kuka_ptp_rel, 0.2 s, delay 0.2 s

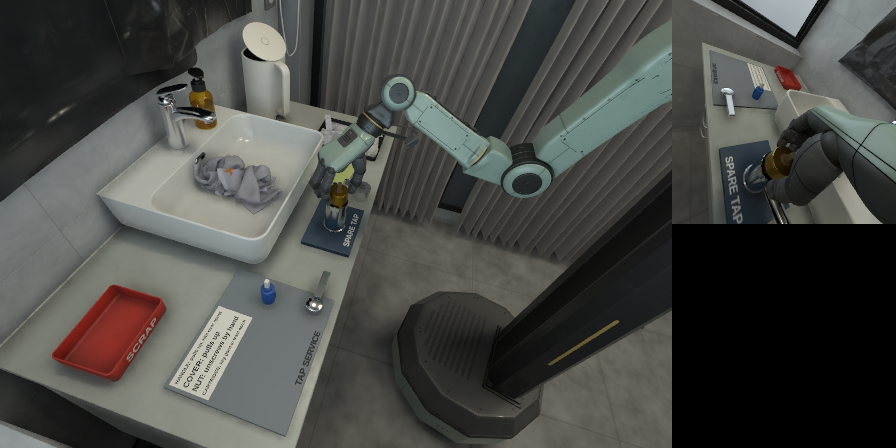R joints -15 14 102 24 -87 -38, 572 235 133, 0 0 -100, 53 85 0, 52, tips 19 19 148, 31 90 150, 7 89 150, -14 50 72. Torso joints 718. Base. Camera 315 792 684, 28 -62 -74, -86 -50 10

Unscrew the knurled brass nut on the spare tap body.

PTP_REL {A1 -0.71, A2 -0.91, A3 1.15, A4 -2.19, A5 1.42, A6 3.71}
GRIP(49.9)
SET_index({index_x -1.0, index_y 0.7, index_z 0.0})
SET_middle({middle_x 0.2, middle_y 2.0, middle_z 0.0})
SET_ring({ring_x 0.0, ring_y -0.1, ring_z 1.4})
